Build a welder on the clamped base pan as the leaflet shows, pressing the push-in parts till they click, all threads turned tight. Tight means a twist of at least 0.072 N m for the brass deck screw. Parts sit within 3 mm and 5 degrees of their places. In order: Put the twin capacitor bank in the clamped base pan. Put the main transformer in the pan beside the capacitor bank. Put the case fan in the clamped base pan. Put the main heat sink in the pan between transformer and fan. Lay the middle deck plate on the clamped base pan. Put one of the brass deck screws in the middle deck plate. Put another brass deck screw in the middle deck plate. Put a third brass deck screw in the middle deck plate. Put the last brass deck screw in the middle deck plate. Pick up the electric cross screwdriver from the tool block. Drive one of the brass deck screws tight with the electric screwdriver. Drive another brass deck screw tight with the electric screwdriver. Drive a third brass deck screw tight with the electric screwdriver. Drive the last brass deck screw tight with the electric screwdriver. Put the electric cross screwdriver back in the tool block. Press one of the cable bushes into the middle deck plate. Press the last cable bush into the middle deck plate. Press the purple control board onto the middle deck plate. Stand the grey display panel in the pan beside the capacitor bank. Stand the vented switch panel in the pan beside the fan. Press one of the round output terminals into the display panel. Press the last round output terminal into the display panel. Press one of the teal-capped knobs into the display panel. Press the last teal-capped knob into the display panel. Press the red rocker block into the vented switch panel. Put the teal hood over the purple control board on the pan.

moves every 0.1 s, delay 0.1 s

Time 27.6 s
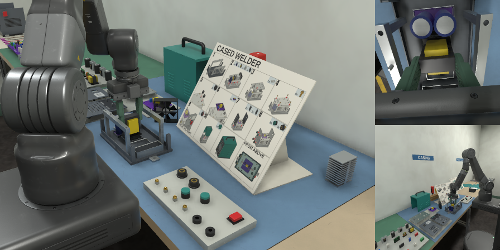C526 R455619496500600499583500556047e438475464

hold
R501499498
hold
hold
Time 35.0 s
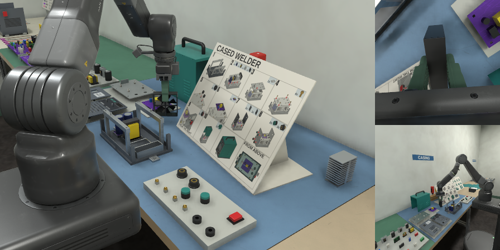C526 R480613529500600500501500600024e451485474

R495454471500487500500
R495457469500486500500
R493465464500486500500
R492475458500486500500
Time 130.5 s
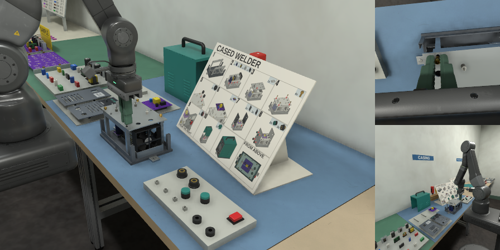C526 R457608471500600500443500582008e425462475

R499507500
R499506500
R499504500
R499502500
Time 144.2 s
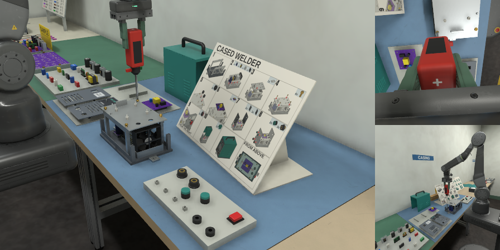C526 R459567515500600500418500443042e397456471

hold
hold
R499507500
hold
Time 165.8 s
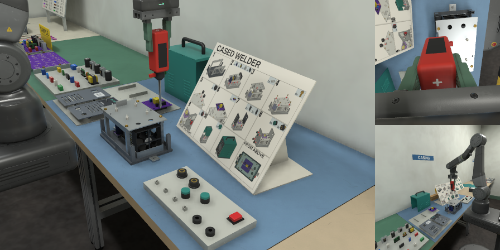C526 R478561489500600500418500442042e401456467

R490498547
R489500551
R491499550501501500500
R501499546
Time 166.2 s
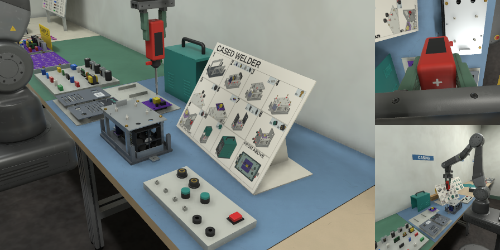C526 R474559508500600499419500442042e402456471

R514500542
R528500537
R537499532500501500500
R542499530
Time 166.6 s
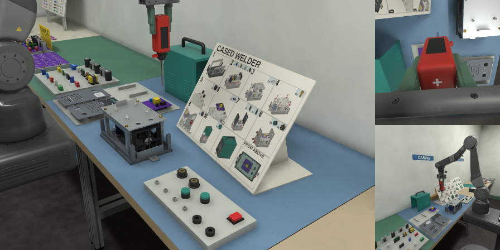C526 R480559527500600500418500443042e410459482

R543499530
R542499530
R542499530
R542499530501501500500
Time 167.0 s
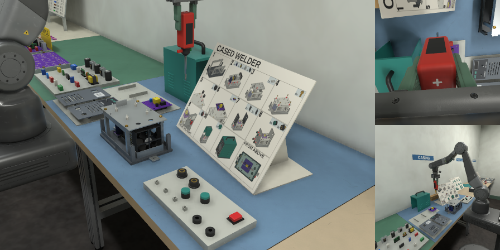C526 R499559540500600500418500443042e425467494

R542499529
R542499526
R542500521
R543502508500501499500
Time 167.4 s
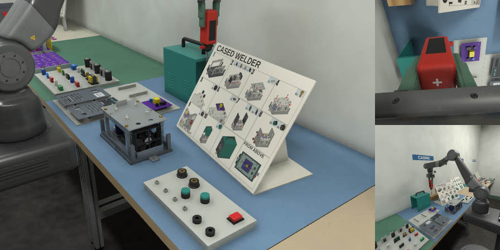C526 R518559552499600500417499444042e440480506

R543505494
R543507481
R543508475
R542509474
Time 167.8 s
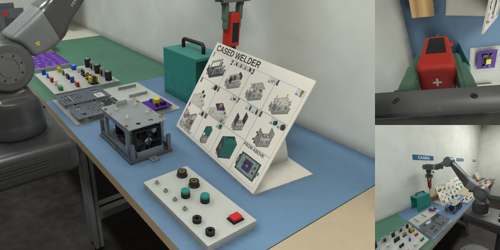C526 R536562551500600500417500445042e454494510

R539511476500501500500
R529515481
R518517487
R508513494
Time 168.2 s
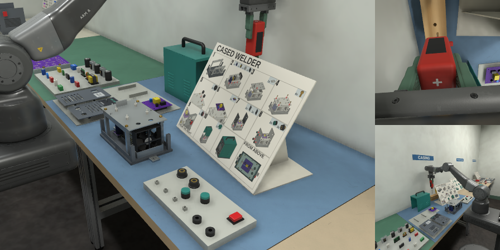C526 R553568541499600500416499446042e467507508

R502509498
R499504500
hold
hold
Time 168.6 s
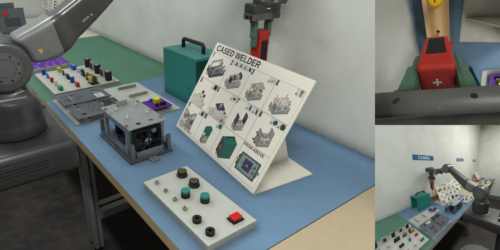C526 R556573540500600500416500446042e469509507

hold
hold
R498498500
hold
hold
R498498499
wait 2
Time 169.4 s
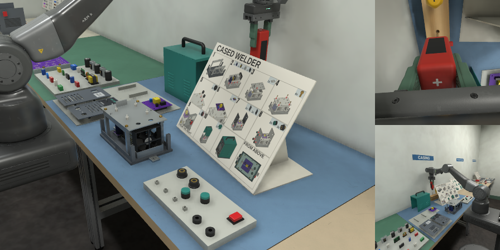C526 R555573540500600500416500446042e468509507

R498501500
R498504500
R498509499
R498514499501500499500
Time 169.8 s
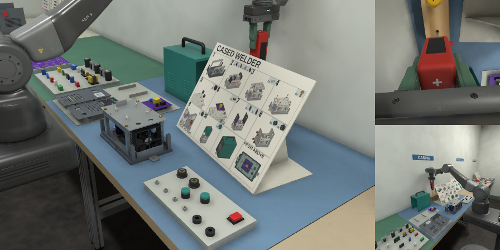C526 R555575540500600500416500446042e468509507

R498522499
R499526500
R499529500
R498523500
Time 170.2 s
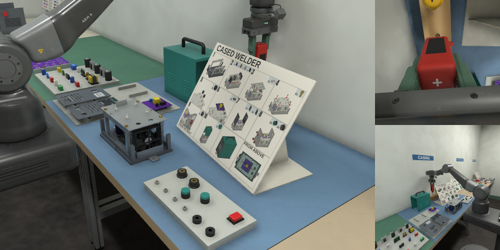C526 R555585540500600500416501446042e469510507

R498514499
R499507500
hold
hold
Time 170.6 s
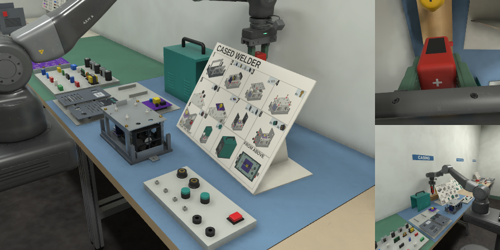C526 R555592540500600501416501446042e470511508

hold
hold
R499499500500500500521
hold
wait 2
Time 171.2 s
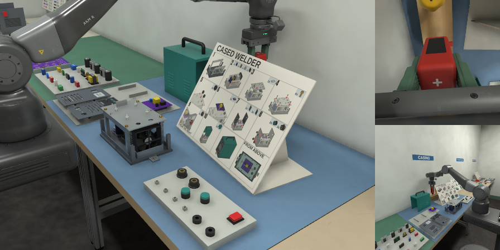C526 R555592540500600500416501446054e470512508

R498498499
R499493499
R499485499
R499473500
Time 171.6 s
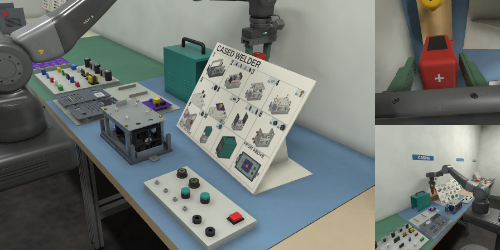C526 R555591540500600501416501446063e470511508

R498463499
R497461492
R497464483500500500473
R495471469
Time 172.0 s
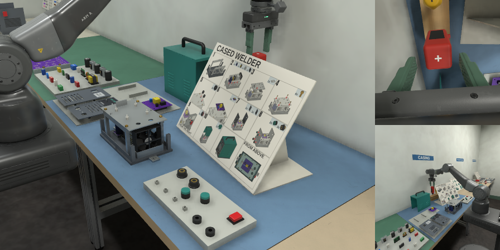C526 R555577538500600501416501446063e468507506

R493479457
R491484450
R491487448500499500500
R491488447
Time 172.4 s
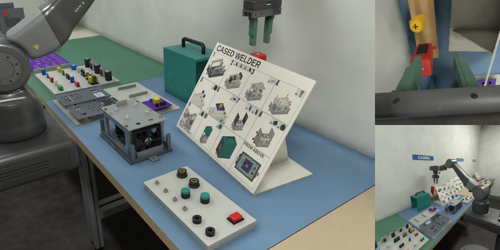C526 R552567522500600501416501446036e463495496

R491488447
R491487447
R491487448
R491487448
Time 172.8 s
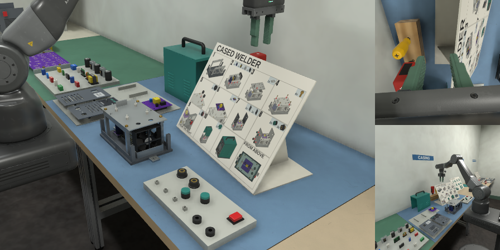C526 R548562499500600501417501445036e458485484

R491488448
R491488448
R490491449499499500500
R487501452
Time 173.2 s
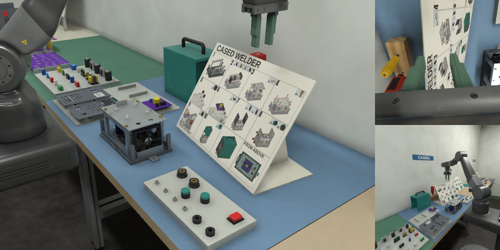C526 R545557476501600501417501445036e454478473

R484511456
R480522461
R478529464
R477533465
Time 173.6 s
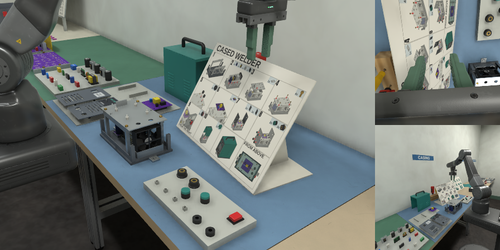C526 R538562457500600501417501444036e450475465

R477534464
R477534464
R477533464
R477533465
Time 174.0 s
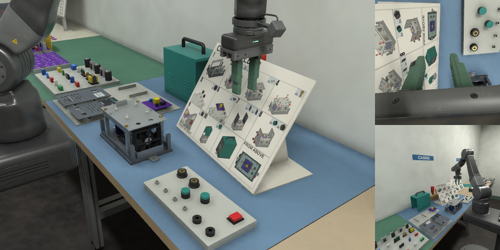C526 R529577441500600501417501444036e449474458

R477534465
R477534465500499500500
R477534464
R477534464
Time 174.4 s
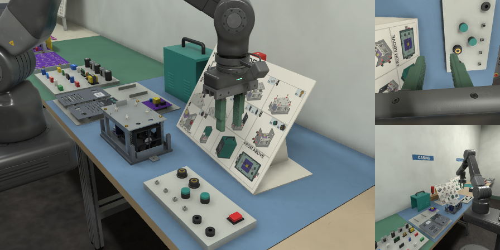C526 R519592426500600501417501444036e451476451

R477533465499500500500
R477533465
R478533466
R480534470
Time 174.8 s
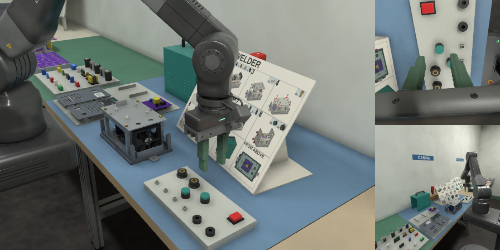C526 R509607410500600501418500443036e455480441

R484532476
R490525486
R495517494
R498508499
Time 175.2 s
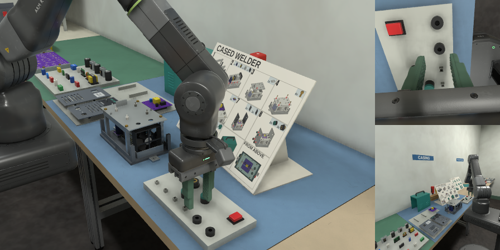C526 R503621400500600501418500443036e460487433

hold
R499499500
hold
R499500500
R499504500
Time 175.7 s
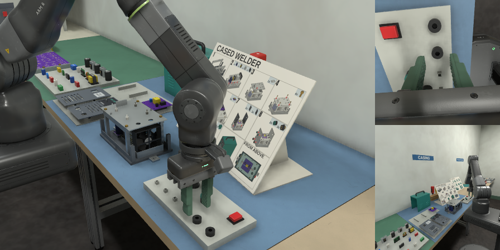C526 R502623399500600500418500443036e461488432

R499509500
R499513500
R500514500
R499512501
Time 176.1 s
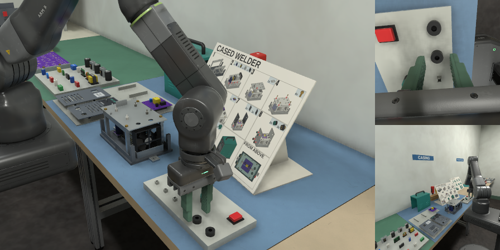C526 R502628399500600500418500443036e463490431

R499508501
R499504501
hold
hold
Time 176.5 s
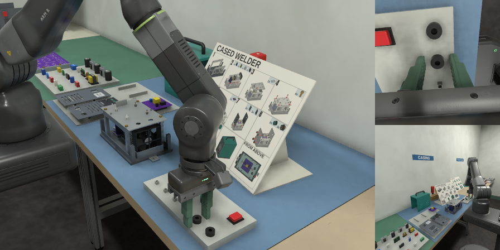C526 R502631399500600500418500443036e465493430

R499499500500499500464
hold
R499499500500500500500
hold
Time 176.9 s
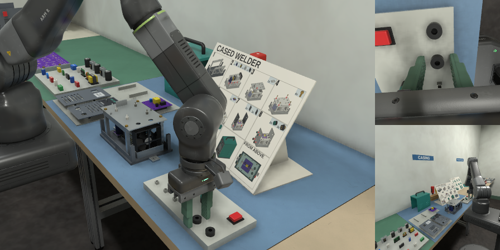C526 R502631399500600500418500443036e465493430

hold
hold
R499498501
R499493501
R499487500
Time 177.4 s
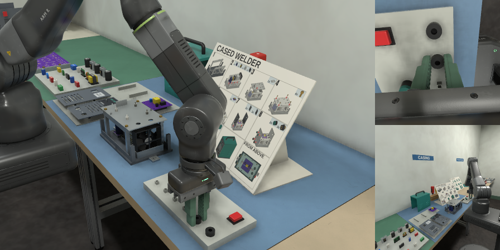C526 R502631399500600500418500443019e465493430

R499477500
R499468502
R496468510
R491472520
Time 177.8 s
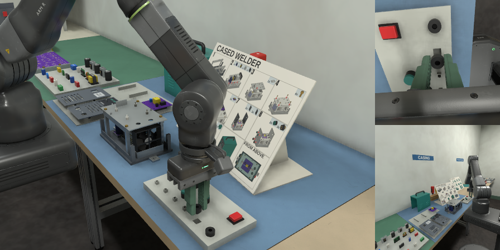C526 R502622399500600500418500443019e460487432

R486480533
R483486542
R481490547
R480490549
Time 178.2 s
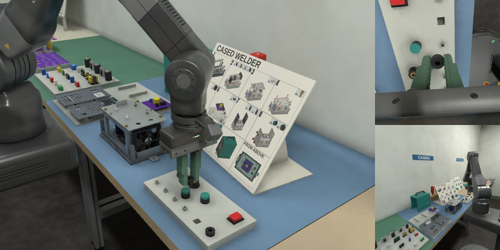C526 R498613412500600500418500443019e453478442

R480491549
R480491549
R480491549
R480490549
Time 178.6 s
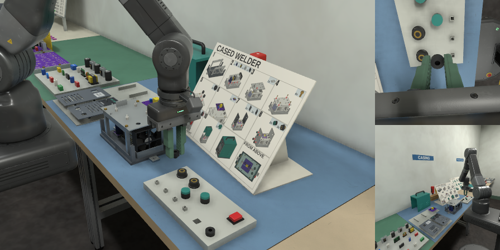C526 R490609433500600500418500443019e445471454

R480491549
R480491549
R481491549
R481491549
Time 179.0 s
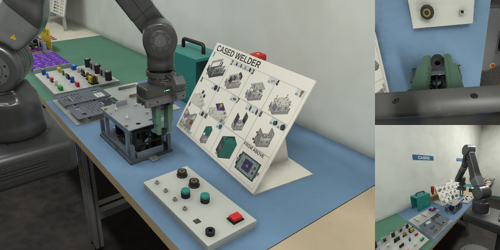C526 R482605455500600500418500443019e436466466

R481492547
R483496542
R488503532
R492511521
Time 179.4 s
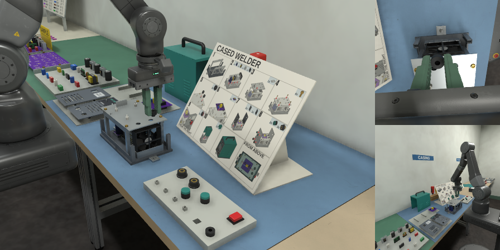C526 R474602475500600500418500443019e427463475

R496513510
R499510503
R499506499
hold
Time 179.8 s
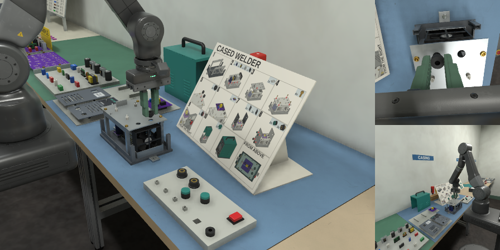C526 R472607481500600500418500443019e430465479

hold
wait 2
R500499500
R501500500
hold
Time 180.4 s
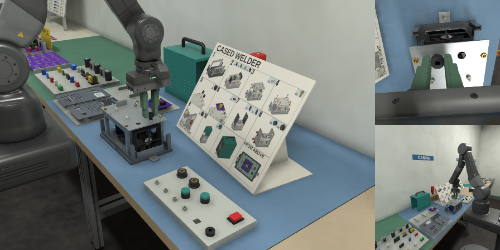C526 R472607480500600500418500443019e431466479

hold
hold
R499500501
R498502501
R498504501
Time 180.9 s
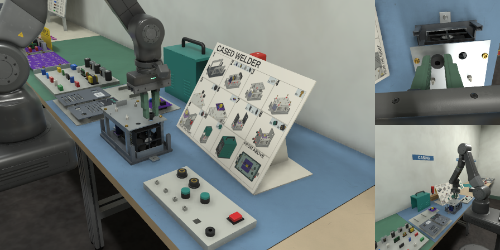C526 R472608481500600500418500443019e431466480

R499506501
R499508501
R499509500
R499507500
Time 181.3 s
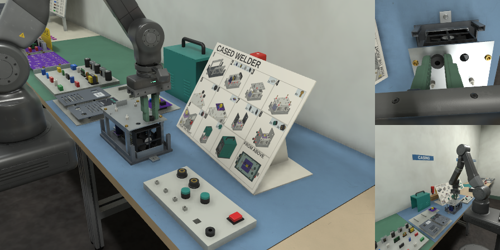C526 R472610481500600500418500443019e434467481

R499508500
hold
hold
R499504500
R499500500500500500511
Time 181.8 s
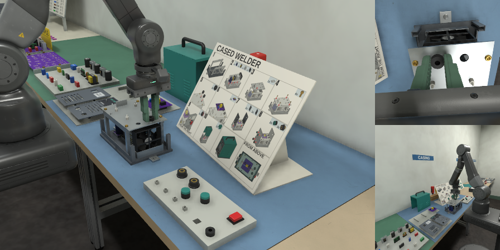C526 R472610481500600500418500443019e434467481

hold
hold
R499499500
hold
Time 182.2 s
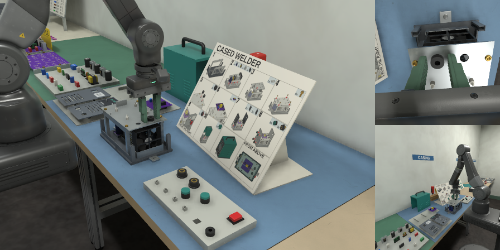C526 R472611481500600500418500443030e434467481

R499494500
R500489499
R502484495
R504482488500500500506
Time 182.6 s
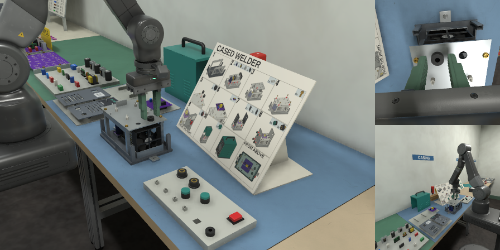C526 R472607481500600500418500443030e432466480

R509488476
R514497465
R518504458
R519507454
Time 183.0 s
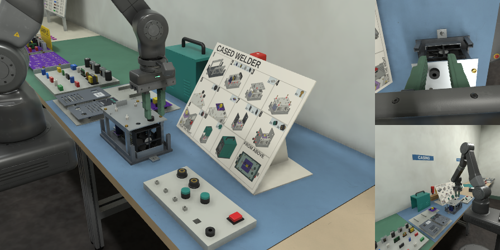C526 R477604469500600501418500443036e430464473

R519508452
R519508452
R519509453
R520509453
